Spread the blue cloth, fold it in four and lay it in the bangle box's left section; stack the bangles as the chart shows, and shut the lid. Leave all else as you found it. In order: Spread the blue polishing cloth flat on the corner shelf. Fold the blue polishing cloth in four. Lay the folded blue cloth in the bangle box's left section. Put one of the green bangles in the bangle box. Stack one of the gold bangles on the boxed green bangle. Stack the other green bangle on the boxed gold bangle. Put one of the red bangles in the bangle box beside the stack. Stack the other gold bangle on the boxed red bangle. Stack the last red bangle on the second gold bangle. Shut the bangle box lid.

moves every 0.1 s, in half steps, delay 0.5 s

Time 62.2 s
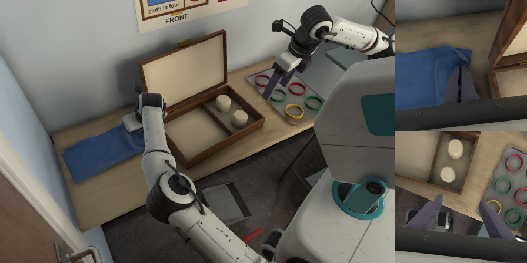C551 R563667425486598515572500569082e639633431 L451710417473589537584504554003e488644320

L512488508
hold
hold
hold
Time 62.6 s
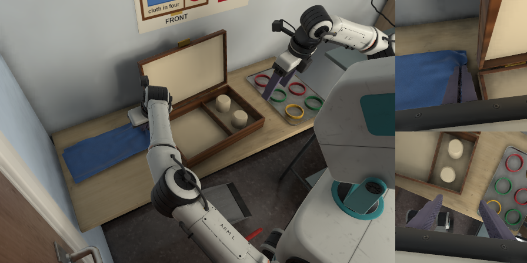C551 R563667425486598515572500569082e639633431 L456706420473589536584504554003e490642322

L480488488501498502500
L459474474501498504500
L438462462499500506500
L428458456499498506500
L418462450499498506500
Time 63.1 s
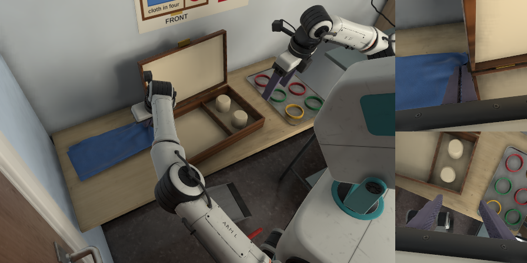C551 R563667425486598515572500569082e639633431 L458704421473589536584504554003e492641323

L415472446501498507500
L412490445501498507500
L412506445499498508500
L414526449499498508500
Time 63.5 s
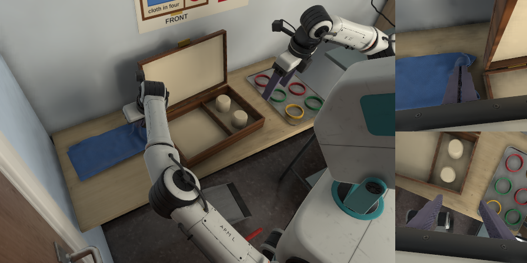C551 R563667425486598515572500569082e639633431 L450699416470588536584506554003e489639319

L418540450501498507500
L427550454501498507500e478524476
L433552459e485526484
L447542466501498504500
